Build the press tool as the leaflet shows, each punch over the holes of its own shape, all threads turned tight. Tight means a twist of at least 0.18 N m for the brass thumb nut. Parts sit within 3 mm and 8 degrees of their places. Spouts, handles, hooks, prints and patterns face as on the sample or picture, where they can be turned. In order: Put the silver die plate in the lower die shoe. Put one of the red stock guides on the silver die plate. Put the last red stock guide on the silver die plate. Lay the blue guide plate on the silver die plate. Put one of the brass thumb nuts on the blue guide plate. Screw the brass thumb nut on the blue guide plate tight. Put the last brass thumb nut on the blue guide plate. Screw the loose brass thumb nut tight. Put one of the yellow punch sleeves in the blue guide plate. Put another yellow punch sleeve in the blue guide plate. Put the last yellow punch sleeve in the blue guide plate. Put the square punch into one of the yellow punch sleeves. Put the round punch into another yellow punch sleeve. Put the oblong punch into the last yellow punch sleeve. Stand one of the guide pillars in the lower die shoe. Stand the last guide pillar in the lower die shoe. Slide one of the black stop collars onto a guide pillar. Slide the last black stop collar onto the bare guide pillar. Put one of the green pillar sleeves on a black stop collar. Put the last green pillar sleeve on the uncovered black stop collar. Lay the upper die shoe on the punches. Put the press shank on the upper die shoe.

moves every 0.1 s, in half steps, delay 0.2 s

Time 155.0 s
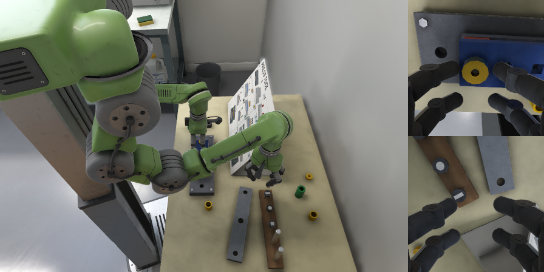C551 R538690361500600500411500546035t518474646i518525646m482525646r482474647e467648341 L482709414494600499523500403032t518524646i518476646m482478646r482522646e413650437

L509500487500386500500m500499500
L512500490500384500500
L513500493500384500500
L513500496500388500500
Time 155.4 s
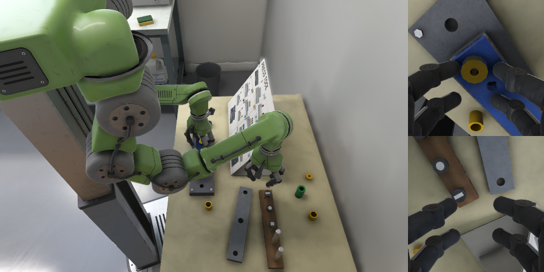C551 R538690361500600500411500546035t518474646i518525646m482525646r482474647e467648341 L485709411497600494589500454032t518524646i518476646m482477647r482523646e413653436

L513500500500400500500
L510500503500418500500
L504498502500452500500
L500498500
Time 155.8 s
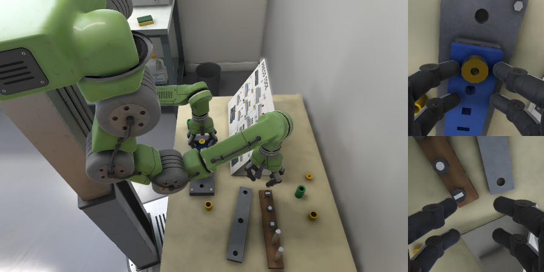C551 R538690361500600500411500546035t518474646i518525646m482525646r482474647e467648341 L488709411501600493598500520032t518524646i518476646m482476646r482523646e413655436

hold
hold
L496500500499508497500t500497500i500502500m500502500r500498500
L496500500499516497500t500492500i500507500m500508500r500492500
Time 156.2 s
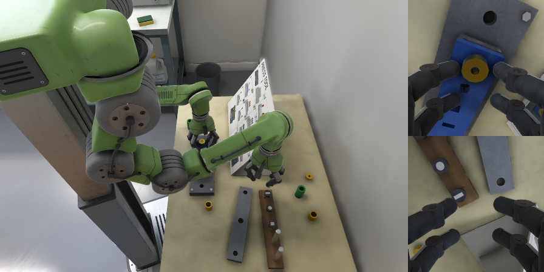C551 R538690361500600500411500546035t518474646i518525646m482525646r482474647e467648341 L488709411502600494594500533032t518524646i518476646m482476646r482523646e413656436

L494500499500530500500t500488500i500511500m500512500r500489500
L492498498500542500500i500511500r500489500
L492498498500548500500t500495497i500509496m500508496r500492496
L491500500500550500500t500485491i500525487m500519489r500480489
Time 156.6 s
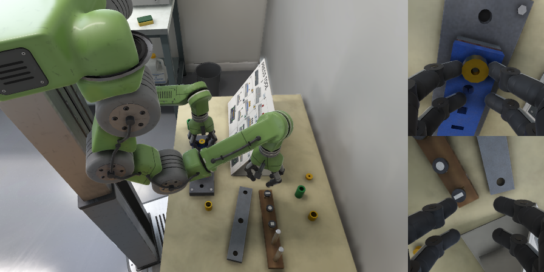C551 R538690361500600500411500546035t518474646i518525646m482525646r482474647e467648341 L487709411501600493599500517021t518517647i518480647m482484647r482516647e413655436

L490500502500560500500t500475485i500537477m500530480r500471480
L490498502500566500500t500474486
L500500500500490500500t500472486i500539478m500525485r500475485
hold
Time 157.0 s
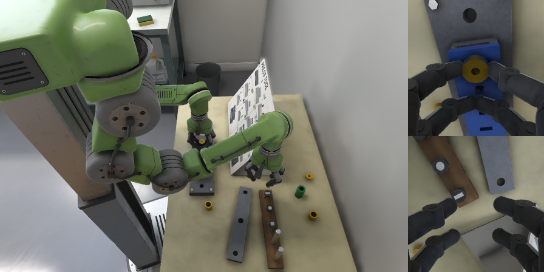C551 R539690361500600500411500546035t518474646i518525646m482525646r482474647e467648341 L485709411498600493595500470018t519516645i518482646m482495641r482505641e413654436

L500498500
Lt500473486
hold
L497498501500504500500
L493498501500536500500
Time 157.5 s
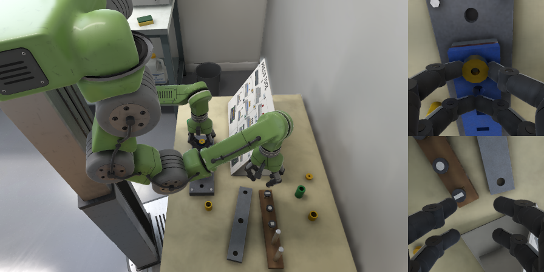C551 R539690361500600500411500546035t518474646i518525646m482525646r482474647e467648341 L486709411499600493599500486018t518515646i518482646m482495641r482505641e413655436

L487498502500566500500
L489498503501554498500
hold
L499498502500504500500
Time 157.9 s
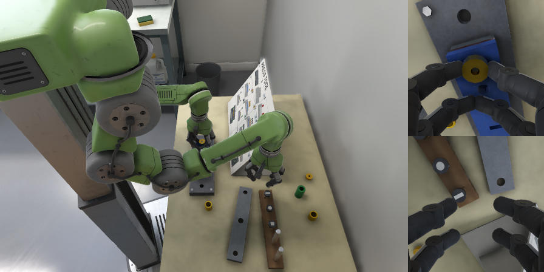C551 R539690361500600500411500546035t518474646i518525646m482525646r482474647e467648341 L485709411497600493592500461018t519516646i518482646m482495641r482505641e413654436

hold
hold
L495500504500528500500i501539477m500525484
L493500505500550500500
